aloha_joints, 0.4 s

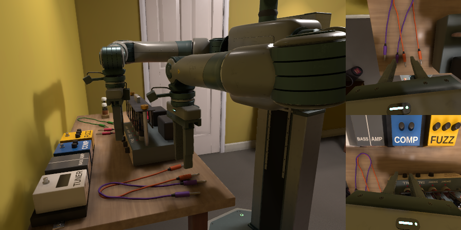R joints 92 34 -94 105 91 -87 -86, 586 -142 101, 0 0 -100, -38 -93 0, 38. L joints 87 30 -93 124 85 -87 -92, 469 84 68, 0 0 -100, -11 -99 0, 50. Torso joints 651. Base. Camera 797 628 377, -46 -85 -26, -87 49 -3
[1.523, 0.517, -1.628, 2.164, 1.487, -1.525, -1.603, 0.39, 1.609, 0.590, -1.635, 1.839, 1.587, -1.520, -1.508, 0.30, 0.651, 0.000, 0.000, 0.000]

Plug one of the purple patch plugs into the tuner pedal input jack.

[1.465, 0.507, -1.667, 2.152, 1.408, -1.497, -1.626, 0.21, 1.609, 0.590, -1.635, 1.839, 1.588, -1.520, -1.509, 0.30, 0.651, 0.000, 0.000, 0.000]
